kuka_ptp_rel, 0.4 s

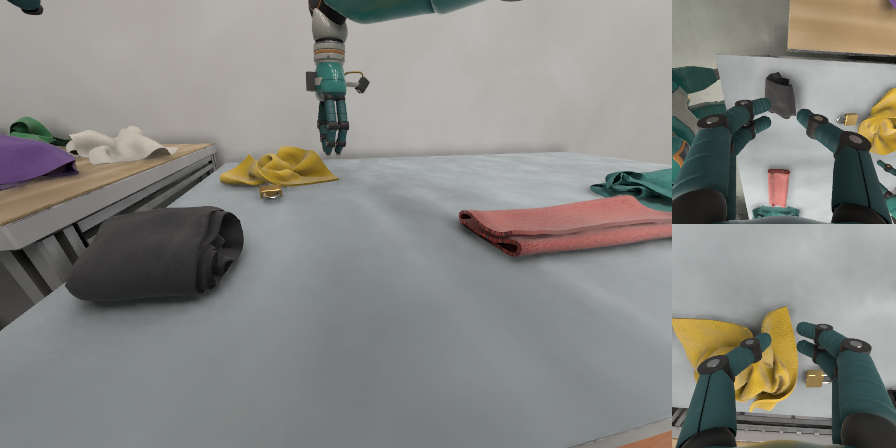R joints 112 38 -66 43 85 -95 -156, 681 -168 234, -1 1 -100, -100 -7 1, 28, tips 0 -23 146, 12 22 146, -12 22 147. L joints 122 63 -61 117 -68 102 78, 404 111 371, 1 0 -100, 99 -12 1, 28, tips 0 23 145, 12 -22 147, -12 -22 147. Torso joints 382. Base. Head -17 26. Camera 183 -27 293, 86 -27 -44, -30 -95 0

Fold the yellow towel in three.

R: PTP_REL {A1 -0.43, A2 -0.42, A3 -0.01, A4 -0.70, A5 -0.22, A6 0.50, A7 -1.00}
R: GRIP(29.6)
R: SET_thumb({thumb_x 0.0, thumb_y -1.2, thumb_z 0.0})
R: SET_index({index_x 0.0, index_y 1.2, index_z 0.1})
R: SET_middle({middle_x 0.0, middle_y 0.9, middle_z 0.0})
L: GRIP(28.2)
